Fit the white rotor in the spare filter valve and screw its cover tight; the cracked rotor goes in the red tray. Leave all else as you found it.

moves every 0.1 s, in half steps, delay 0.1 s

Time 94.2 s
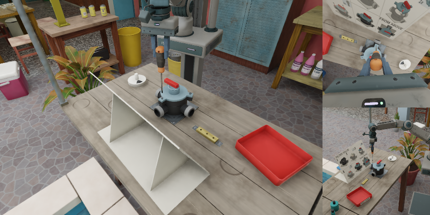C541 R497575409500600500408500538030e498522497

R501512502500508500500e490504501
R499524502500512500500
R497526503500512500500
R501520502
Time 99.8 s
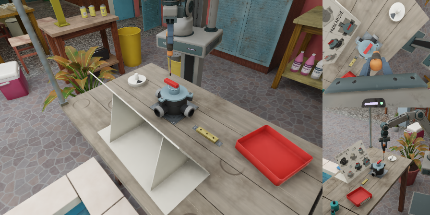C541 R506573436500600500527500596030e506494522

R502520506500576500500e510498497
R501510504501546502500
hold
R500498500500504500500
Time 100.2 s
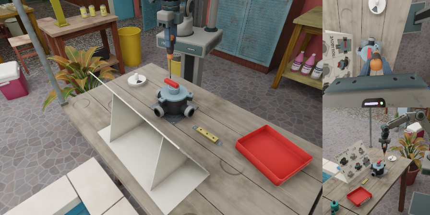C541 R506576437500600500559500580030e508493522

R500498500
hold
hold
R499510502500526500500
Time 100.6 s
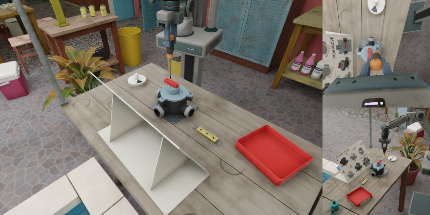C541 R506576437500600500560500580030e507493522

R499522502500550500500
R498524501500550500500
R498520499500532500500
R500518500500502500500
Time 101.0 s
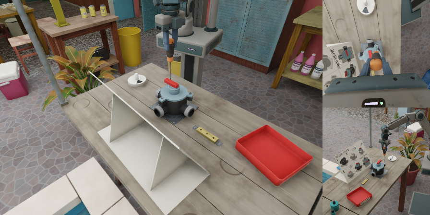C541 R506580437500600500580500561030e509493521

R501518502500472500500
R501512502500438500500
R501508502499410498500
R500508500499388498500e466510503
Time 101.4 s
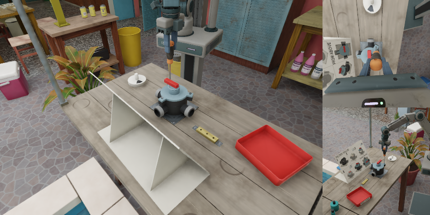C541 R506582437499600500561500579030e508494520

R500508500499378498500e461512502
R500508500499372498500e461514502
R498508501499372498500e463514502
R498508501499372498500e461514501
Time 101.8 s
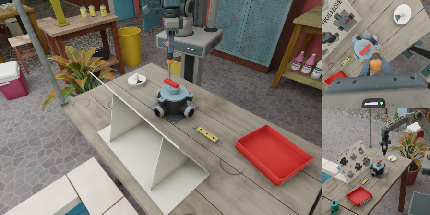C541 R506582437499600500481500598030e502496521

R498506499499370498500e461516501
R499506498499370498500
R499506498499370498500
R499506498499372498500e456522500
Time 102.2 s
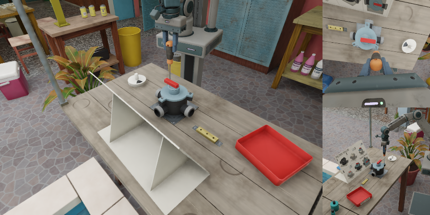C541 R506582438499600501407499536030e493499521

R499504498499372498500
R499504498499372496500
R499504498499370496500e456530500
R499504498499370496500
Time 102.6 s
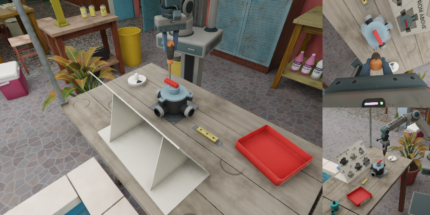C541 R506582438499600501413499450030e485504521

R499502496499370496500
R501502498499372496500e457536495
R501502498499372498500
R501502498499372498500
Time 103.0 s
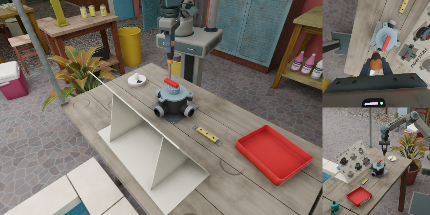C541 R506582437499600501474500403030e480509520

R501502498499372496500e461542494
R501502498499380496500
R499502498499396496500
R499502498499434496500
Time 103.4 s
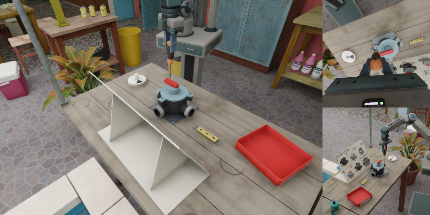C541 R506582437499600501562501422030e472518518

hold
R502502499
hold
R502500499499502498500
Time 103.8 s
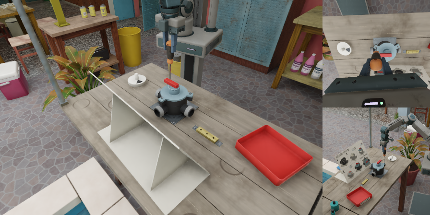C541 R505582437499600500571501430030e472518518

R502488499499518498500
R502474499499542498500e510484506
R502466499498578501500e519470509
R499468502500608500500e528460511
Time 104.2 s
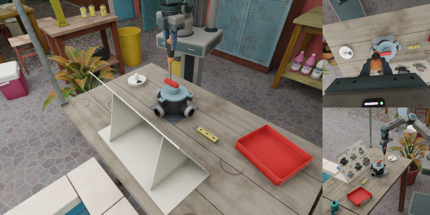C541 R506578437500600500548500412030e474515519

R501480502500624500500e532458512
R501492502500626500500e534462509
R501498502501626502500e536466509
R501498502500626500500
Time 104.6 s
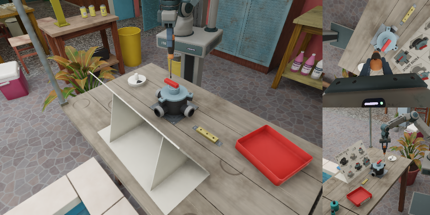C541 R506576437500600500463500407030e480507521

R501498502500628500500
R499500502500628500500e535472505
R500500500500626500500
R500500500500626500500
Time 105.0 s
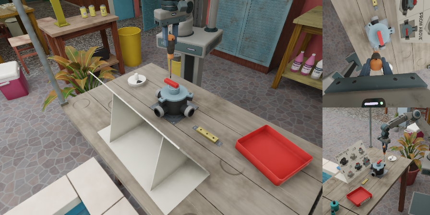C541 R506576437500600500404500471030e488502522

R500498500500628500500
R502498501501628502500e535480501
R502498499501626502500
R500498500500626500500
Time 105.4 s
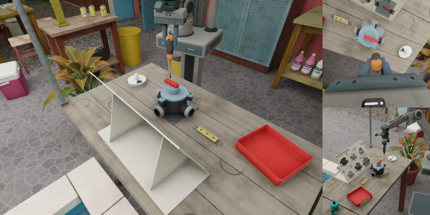C541 R506576437500600500412500547030e494498522

R500498500498626501500
R500498500498628501500e529488500
R500498500500628500500
R500500500500626500500
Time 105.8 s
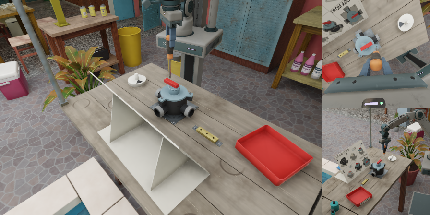C541 R506576437500600500493500600030e502495522

R500498500500624500500
R500498500500616500500
R498498499500578500500
R498500501501534502500
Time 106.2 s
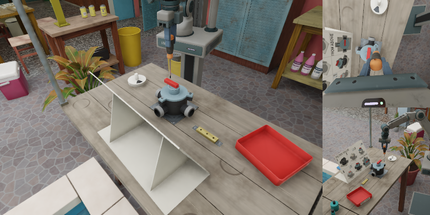C541 R506576437501600500563500577030e508493522

hold
hold
hold
R498512501500530500500e498502499
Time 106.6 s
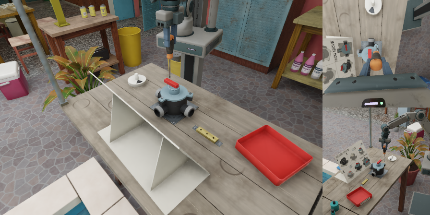C541 R506576437500600500566500575030e508493522

R498524501500556500500
R498528501500556500500
R500520500500536500500
R501516502500504500500
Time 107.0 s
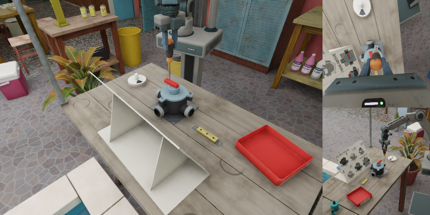C541 R506581437500600500587500549030e509494520

R501514502500472500500
R499510502500432500500
R499510502500400500500
R499510502502378499500e465512501
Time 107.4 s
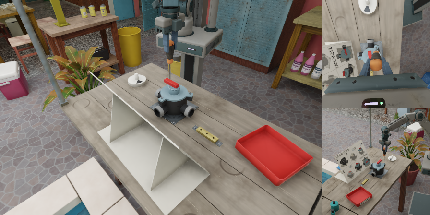C541 R506582437500600500568500573030e508494520

R498508501502372499500e461514501
R498508501502372499500e461514501
R498508501500372500500e463514500
R498508501500370500500
